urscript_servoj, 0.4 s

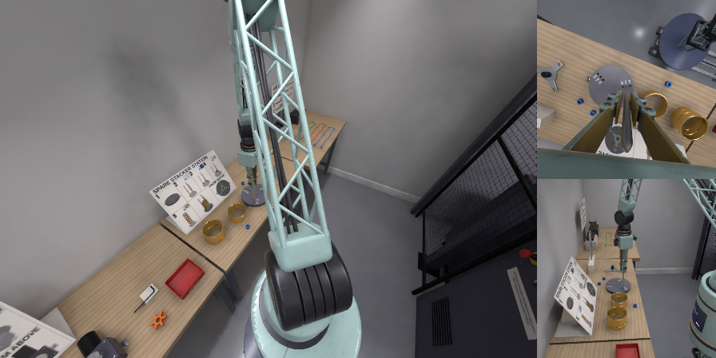R joints 42 40 126 1 14 -56, 484 -408 189, 0 0 -100, -23 97 0, 19. Torso joints 275. Camera 25 141 908, 39 -60 -70, -84 -54 0
servoj([0.7347, 0.6958, 2.1973, 0.0182, 0.2470, -0.9855])
rq_move(227)
set_torso([0.275])

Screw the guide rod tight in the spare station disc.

servoj([0.7344, 0.6960, 2.1956, 0.0182, 0.2508, -1.6054])
